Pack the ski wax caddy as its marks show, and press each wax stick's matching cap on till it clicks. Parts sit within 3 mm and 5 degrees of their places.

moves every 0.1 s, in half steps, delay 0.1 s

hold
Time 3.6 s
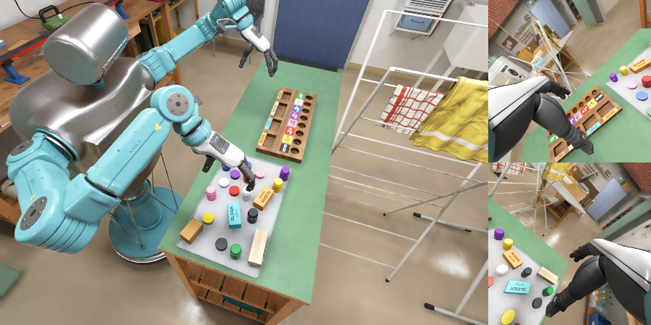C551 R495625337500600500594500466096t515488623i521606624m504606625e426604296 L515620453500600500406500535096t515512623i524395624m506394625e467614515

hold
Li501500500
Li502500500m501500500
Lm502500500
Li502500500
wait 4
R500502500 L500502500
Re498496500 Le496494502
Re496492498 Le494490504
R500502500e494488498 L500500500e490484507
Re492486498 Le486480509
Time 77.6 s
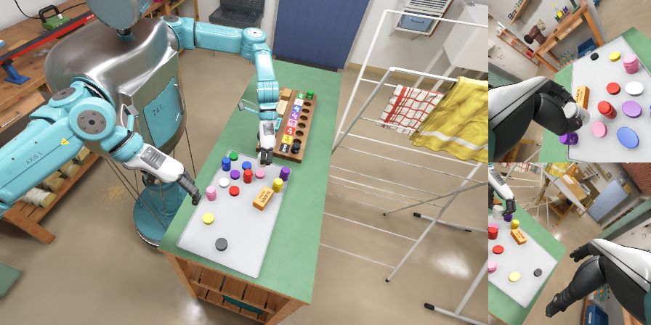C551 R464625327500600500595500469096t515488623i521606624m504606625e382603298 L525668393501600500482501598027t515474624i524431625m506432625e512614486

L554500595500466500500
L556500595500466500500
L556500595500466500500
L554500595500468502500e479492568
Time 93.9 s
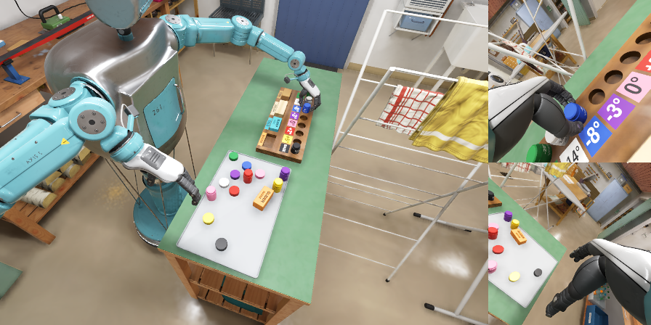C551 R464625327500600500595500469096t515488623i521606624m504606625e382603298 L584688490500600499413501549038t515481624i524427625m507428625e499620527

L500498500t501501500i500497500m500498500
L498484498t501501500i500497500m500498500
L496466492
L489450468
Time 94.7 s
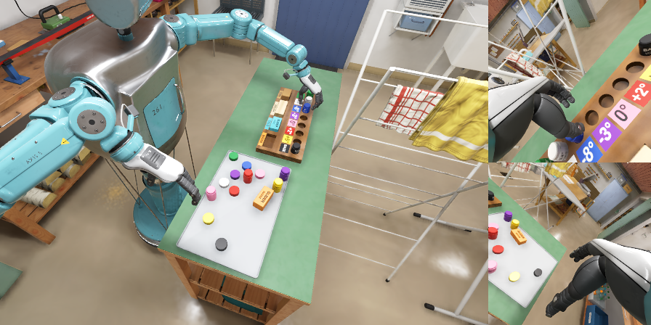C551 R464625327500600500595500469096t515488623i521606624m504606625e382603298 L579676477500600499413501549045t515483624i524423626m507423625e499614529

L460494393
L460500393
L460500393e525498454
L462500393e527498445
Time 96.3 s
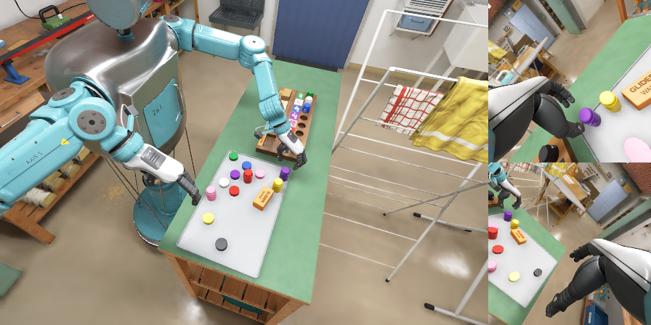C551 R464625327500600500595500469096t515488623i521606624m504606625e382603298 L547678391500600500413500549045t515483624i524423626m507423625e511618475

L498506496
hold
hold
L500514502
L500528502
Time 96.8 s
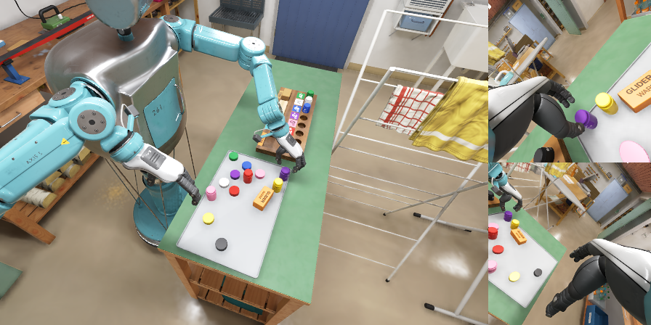C551 R464625327500600500595500469096t515488623i521606624m504606625e382603298 L547679391500600500413500549045t515483624i524423626m507423625e511618474

L500540502
L500542500t500497500i500503500m499503500
L500534500t500495500i500505500m499505500
L500524500i500505500
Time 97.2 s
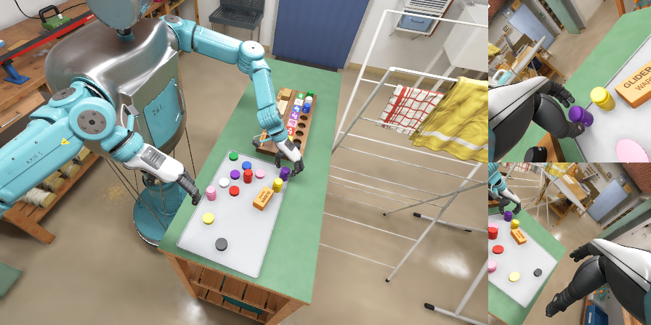C551 R464625327500600500595500469096t515488623i521606624m504606625e383603298 L547687391500600500413500549042t515482624i524424626m506425625e510623473

Lt500496500i500506500m500505500
L500504500t500497500i500506500m500505500
Lt500497500i500506500m500505500
Lt500501500i500501500m500505500
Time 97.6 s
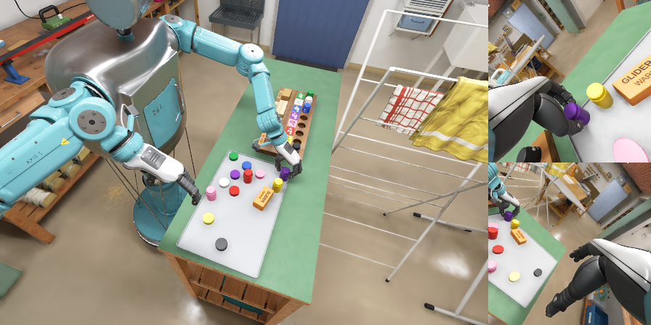C551 R464625327500600500595500469096t515488623i521606624m504606625e383603298 L547690391500600500413500549032t515478624i524431626m506431625e509624473

Lt500497499i499503499m500501499
Lt501486497i499507498m500505498
Lt502476494i498511497m500508497
Li499511497m500509497
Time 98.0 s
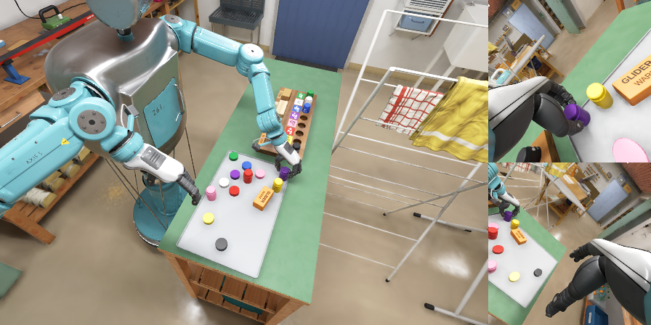C551 R464625327500600500595500469096t515488623i521606624m504606625e383603298 L547690391500600500413500549030t515478624i524432625m506432625e509624473

Lt502478494i498512497m500510497
L500492502t502477493i498513496m500511496
L502476502
L504452508t502476493
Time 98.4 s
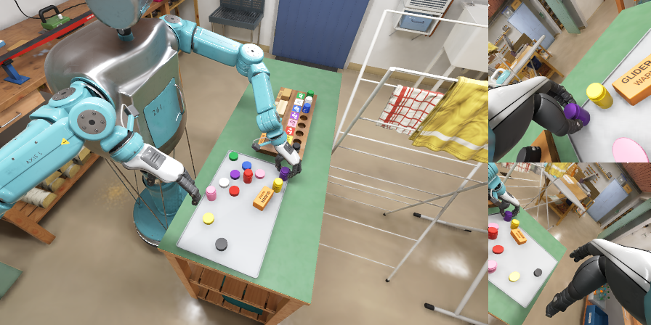C551 R464625327500600500595500469096t515488623i521606624m504606625e383603298 L547689391500600500413500549028t515476624i524433625m506433625e510624473

L508428520e511456528
L517420542e513450548
L525426566e509456570
L532448585e506468580
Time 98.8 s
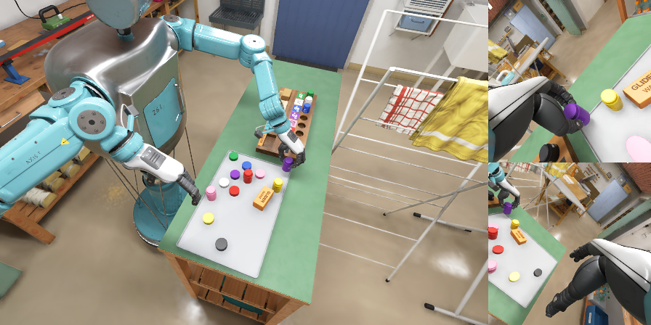C551 R464625327500600500595500469096t515488623i521606624m504606625e382603298 L549676396500600500413500549028t515476624i524433625m507433625e512616479

L538468597t503475492i498514496
L538486603
L538494605
L540500605
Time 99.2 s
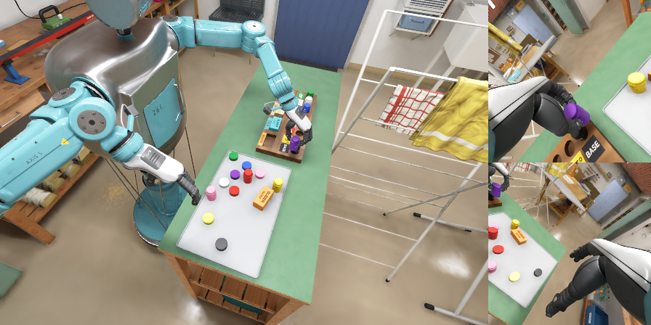C551 R464625327500600500595500469096t515488623i521606624m504606625e382603298 L557668418500600500413500549028t515476624i524433625m507433625e511612501

L540502603e479494574
L540502603e477492568
L540500603e475494562
L540500605e473498559
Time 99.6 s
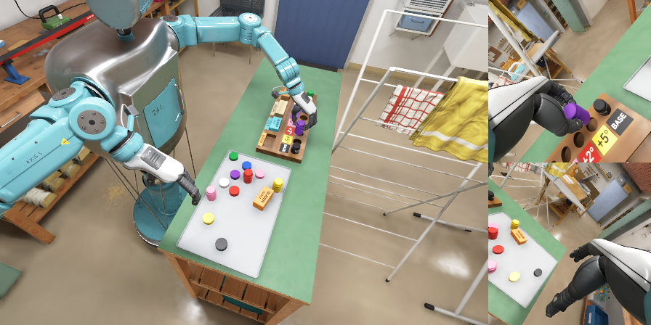C551 R464625327500600500595500469096t515488623i521606624m504606625e382603298 L565668437500600500413500549028t515476624i524433625m507433625e507611513

L540500605e473500553
L538506603e475502546
L538514601498500500500e477506538
L536532591e482512526
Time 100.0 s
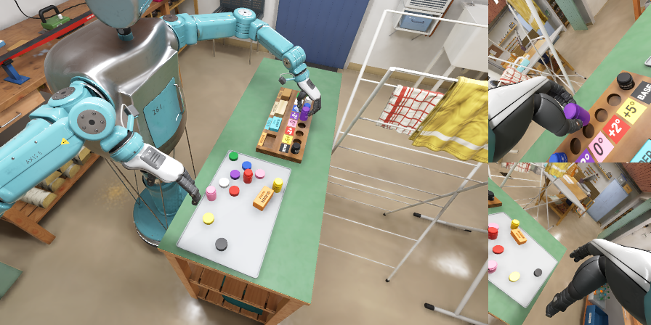C551 R464625327500600500595500469096t515488623i521606624m504606625e382603298 L573669460500600500413500549028t515476624i524433625m507433625e502611524

L529552575
L519564550
L508552524
L502534508
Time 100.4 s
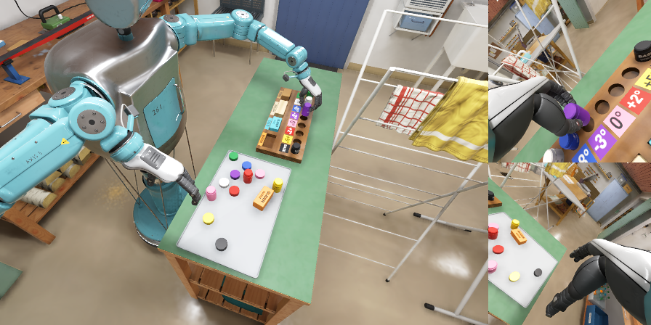C551 R464625327500600500595500469096t515488623i521606624m504606625e382603298 L579678476500600499413500549028t515476624i524433625m507433625e500615527

hold
hold
hold
hold
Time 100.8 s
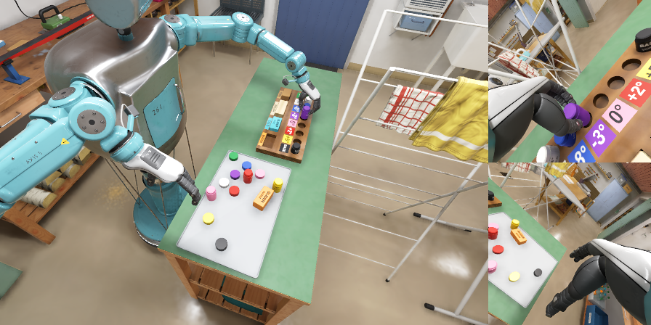C551 R464625327500600500595500469096t515488623i521606624m504606625e382603298 L579682477500600499413500549028t515476624i524433625m507433625e500617527

hold
L500500498
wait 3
L500502500
L500504502
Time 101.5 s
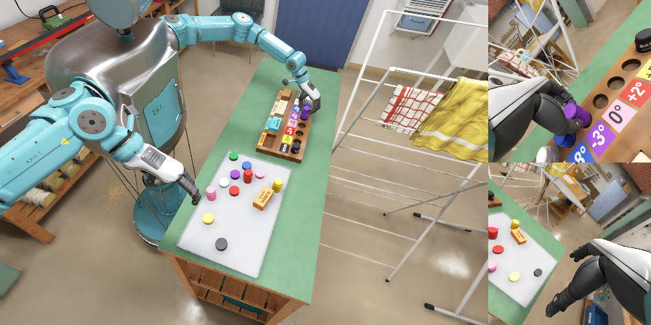C551 R464625327500600500595500469096t515488623i521606624m504606625e382603298 L579683476500600499413500549028t515476624i524433625m507433625e500617527

L498508502502500500500
L498510502
L500510500
L500510500
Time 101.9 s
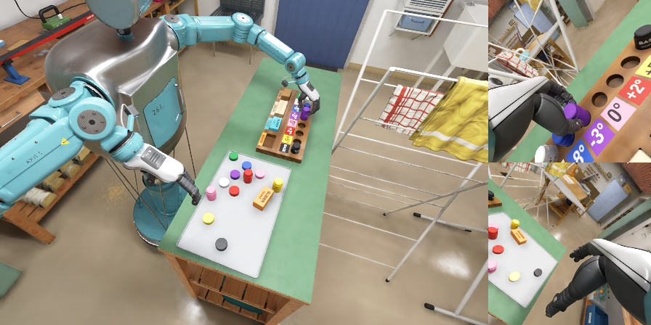C551 R464625327500600500595500469096t515488623i521606624m504606625e382603298 L579684477500600500413500549028t515476624i524433625m507433625e500617527

L500510500
L500510500
L500510500
L500510500
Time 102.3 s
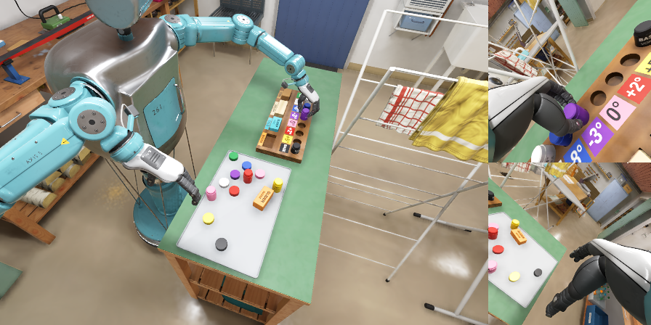C551 R464625327500600500595500469096t515488623i521606624m504606625e382603298 L579686477500600500413500549028t515476624i524433625m507433625e500618526

L500510500
L500510500
L500508500
Lt504475492m499512495
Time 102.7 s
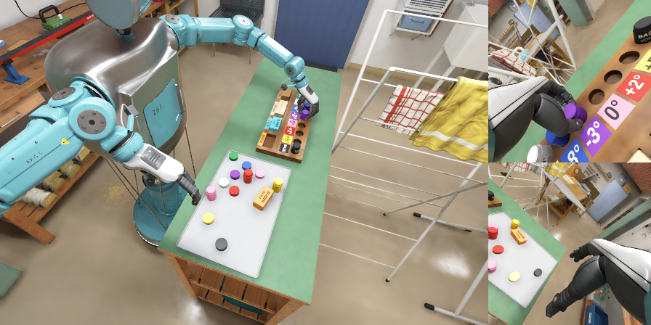C551 R464625327500600500595500469096t515488623i521606624m504606625e382603298 L579688477500600500413500549028t515476624i524433625m507433625e500619526

hold
hold
Lt501487497i499507498m500506498
Lt499500500i500499500m501500500
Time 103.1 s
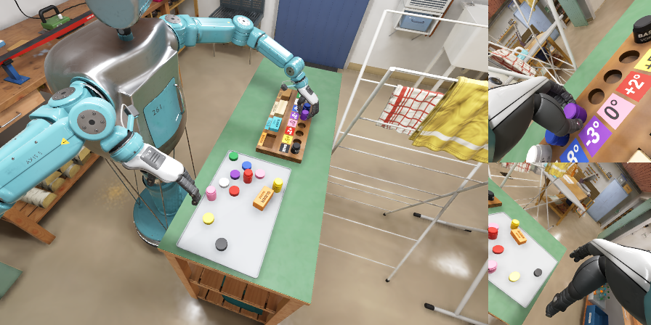C551 R464625327500600500595500469096t515488623i521606624m504606625e382603298 L579689477500600500413500549028t516476624i524432625m506433625e500619526

L500498500t499501500m501499500
Lt500501500i500498500m500498500
Lt500501500i500498500m500498500
Lt500502500i500497500m500497500
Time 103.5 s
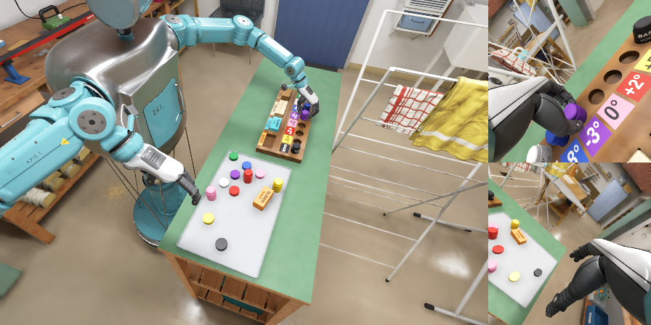C551 R464625327500600500595500469096t515488623i521606624m504606625e382603298 L579688477500600500413500549033t516478624i524430625m506430625e500619526

Lt500505500i500495500m500494500
Lt500503500i500496500m500495500
Lm500497500
L500498500t500501500i500498500m500498500
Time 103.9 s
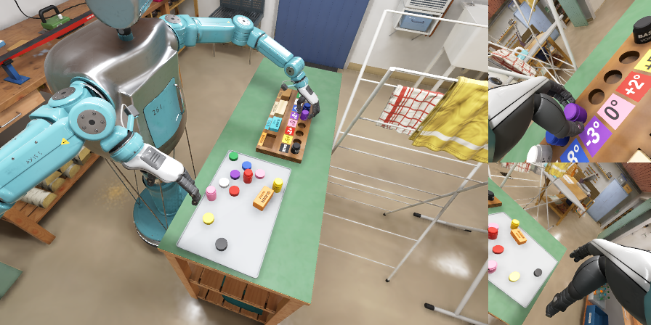C551 R464625327500600500595500469096t515488623i521606624m504606625e382603298 L579688477500600500413500549041t515482624i524425625m506425625e500619526

L498486498t500502500i500498500m500498500
L494468494
L480450478
L463442459500502500500
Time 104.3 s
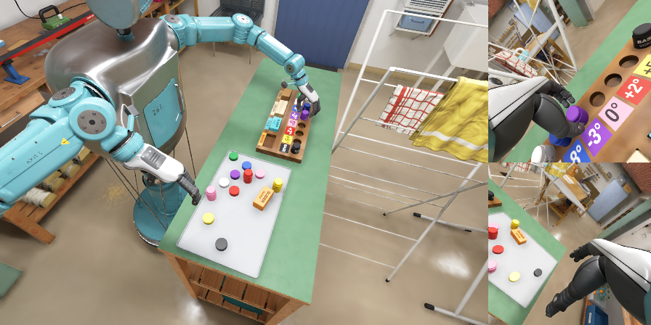C551 R464625327500600500595500469096t515488623i521606624m504606625e382603298 L577682475500600500413500549045t515483624i524424625m506423625e499617528

L445452439500504500500e496474512
L433470425500504500500e498480506
L426486419500504502500
L424494419500504502500
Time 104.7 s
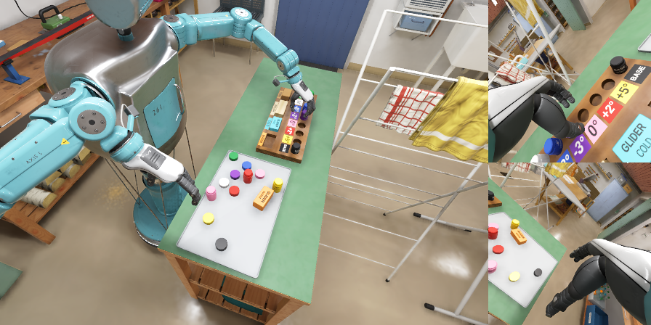C551 R464625327500600500595500469096t515488623i521606624m504606625e382603298 L564675460500600500414500552045t515483624i524423625m506423625e499613529

L424500417500504500500
L424500417498506500500
L424500417
L424500417500504502500e523504460
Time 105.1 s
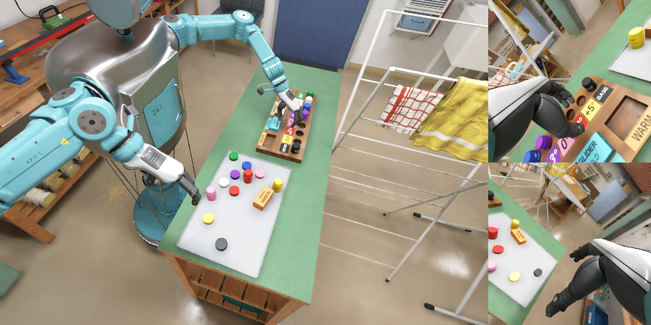C551 R464625327500600500595500469096t515488623i521606624m504606625e382603298 L548675443501600499416501554045t515483624i524423625m506423625e502615524

L426500419500504502500e525502452
L426500419500504500500e525506446
L424500419500504500500
L424500417500504500500
